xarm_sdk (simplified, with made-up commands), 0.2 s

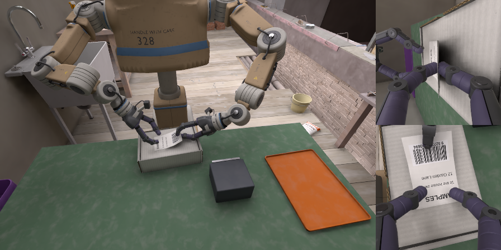R 415 -48 109, 11 57 -82, 99 -15 3, 30, tips 0 -24 146, 0 23 147. L 409 40 102, -19 -87 -45, -5 46 -89, 0, tips 0 5 145, 0 -6 146. Base. Camera 940 49 615, -75 3 -66, 9 99 -5
right.set_servo_cartesian([415.0, -48.1, 109.0, 178.1, -35.1, 82.7])
right.set_gripper_position(200)
right.move_thumb(0.0, -23.5, 146.2)
right.move_index(0.0, 22.8, 146.6)
left.set_servo_cartesian([409.2, 40.0, 101.9, -116.8, -7.4, 171.7])
left.set_gripper_position(0)
left.move_thumb(0.0, 5.5, 144.7)
left.move_index(0.0, -5.8, 145.9)
base.move(0.0, 0.0, 0.0)

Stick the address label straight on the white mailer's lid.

right.set_servo_cartesian([412.5, -21.8, 94.9, 177.9, -35.1, 82.8])
right.move_thumb(0.0, -24.0, 146.2)
right.move_index(0.0, 22.9, 146.5)
left.set_servo_cartesian([409.2, 39.7, 92.1, -128.6, -9.6, 173.1])
left.set_gripper_position(4)
left.move_thumb(0.0, -7.7, 137.5)
left.move_index(0.0, 15.7, 134.1)
